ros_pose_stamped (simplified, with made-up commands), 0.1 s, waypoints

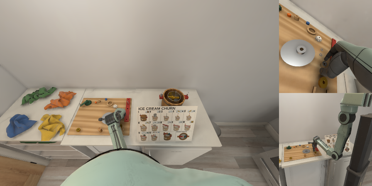R 571 -69 37, 0 0 -100, 81 -58 0, 20, tips 20 29 148, 20 83 150, 8 52 89, -13 48 79. Base. Head -25 49. Camera 101 -34 872, 60 -28 -75, -43 -90 0
pose: {position: {x: 0.5714, y: -0.0692, z: 0.0366}, orientation: {x: -0.889, y: -0.457, z: -0.001, w: 0.001}}
gripper: {position: 0.0195}
thumb: {thumb_x: 0.0196, thumb_y: 0.0291, thumb_z: 0.1484}
index: {index_x: 0.0201, index_y: 0.0834, index_z: 0.1499}
middle: {middle_x: 0.0084, middle_y: 0.0520, middle_z: 0.0891}
ring: {ring_x: -0.0133, ring_y: 0.0481, ring_z: 0.0793}
base: {forward: 0.0000, left: 0.0000, turn_left: 0.000}
head: {pan: -0.443, tilt: 0.849}

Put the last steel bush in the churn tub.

pose: {position: {x: 0.5717, y: -0.0693, z: 0.0336}, orientation: {x: -0.889, y: -0.457, z: -0.002, w: 0.000}}
gripper: {position: 0.0194}
thumb: {thumb_x: 0.0198, thumb_y: 0.0293, thumb_z: 0.1484}
index: {index_x: 0.0200, index_y: 0.0832, index_z: 0.1498}
middle: {middle_x: 0.0083, middle_y: 0.0525, middle_z: 0.0885}
ring: {ring_x: -0.0133, ring_y: 0.0486, ring_z: 0.0789}
base: {forward: 0.0007, left: 0.0000, turn_left: 0.001}
head: {pan: -0.427, tilt: 0.849}
